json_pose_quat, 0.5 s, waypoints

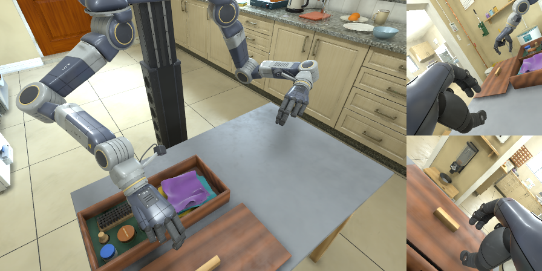R 596 -310 119, 30 0 -95, 93 24 29, 46, tips 15 16 124, 24 77 126, 6 77 125, -10 40 66, -21 39 59. L 473 183 179, 20 -57 -80, -44 68 -59, 31, tips 15 -24 124, 24 -70 125, 6 -70 125, -10 -40 66, -21 -39 59. Base. Camera 868 -369 654, -65 39 -65, 53 85 -3
{"right": {"position": [0.596, -0.310, 0.119], "rotation": [0.120, 0.609, 0.778, 0.095], "gripper": 0.046, "thumb": [0.015, 0.016, 0.124], "index": [0.024, 0.077, 0.126], "middle": [0.006, 0.077, 0.125], "ring": [-0.010, 0.040, 0.066], "little": [-0.021, 0.039, 0.059]}, "left": {"position": [0.473, 0.183, 0.179], "rotation": [0.024, -0.246, 0.915, -0.318], "gripper": 0.031, "thumb": [0.015, -0.024, 0.124], "index": [0.024, -0.070, 0.125], "middle": [0.006, -0.070, 0.125], "ring": [-0.010, -0.040, 0.066], "little": [-0.021, -0.039, 0.059]}, "base": [0.000, 0.000, 0.000]}

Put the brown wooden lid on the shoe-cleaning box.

{"right": {"position": [0.624, -0.292, 0.109], "rotation": [0.124, 0.733, 0.662, 0.097], "index": [0.023, 0.077, 0.126], "little": [-0.021, 0.039, 0.060]}, "left": {"position": [0.469, 0.180, 0.183], "rotation": [0.021, -0.228, 0.914, -0.335], "thumb": [0.015, -0.024, 0.125], "ring": [-0.010, -0.041, 0.066], "little": [-0.022, -0.039, 0.059]}, "base": [0.000, 0.000, -0.001]}
